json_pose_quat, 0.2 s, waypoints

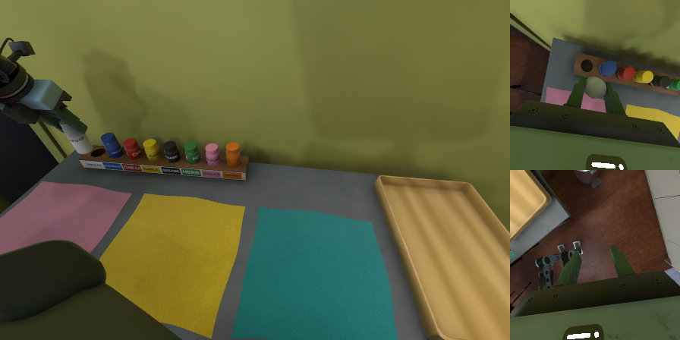R 366 -435 159, 0 0 -100, -1 -100 0, 54. L 405 607 144, 39 15 -91, 38 -93 1, 33. Base. Head 29 43. Camera 215 40 423, 64 35 -68, 48 -88 0
{"right": {"position": [0.366, -0.435, 0.159], "rotation": [0.001, -1.000, 0.004, 0.001], "gripper": 0.054}, "left": {"position": [0.405, 0.607, 0.144], "rotation": [0.035, -0.959, -0.188, -0.211], "gripper": 0.033}, "base": [0.000, 0.000, 0.000], "head": [0.498, 0.751]}

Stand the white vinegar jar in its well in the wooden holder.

{"right": {"position": [0.366, -0.436, 0.159]}, "left": {"position": [0.418, 0.633, 0.141], "rotation": [0.037, -0.958, -0.189, -0.211], "gripper": 0.027}}
